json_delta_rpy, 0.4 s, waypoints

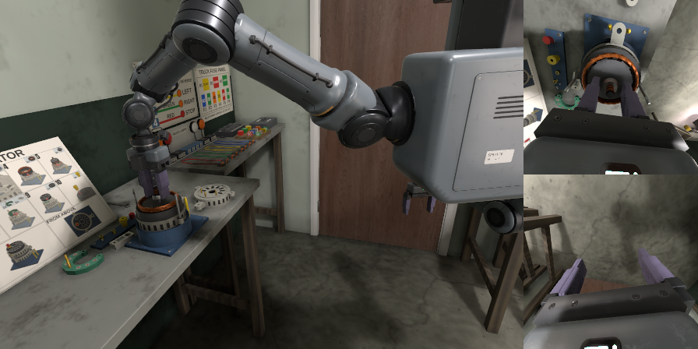R 480 -203 645, 0 0 -100, 0 100 0, 94. L 156 732 974, -1 -1 -100, -42 -91 1, 40. Base. Camera -547 474 1288, 92 -3 -38, -6 -100 -7

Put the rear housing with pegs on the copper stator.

{"right": {"position": {"x": 0.2, "y": 0.2, "z": 0.3}}, "left": {"position": {"x": 36.7, "y": -21.3, "z": 40.9}, "rotation": {"roll": 0.1, "pitch": -0.1, "yaw": -0.8}, "grip": 0.63}}
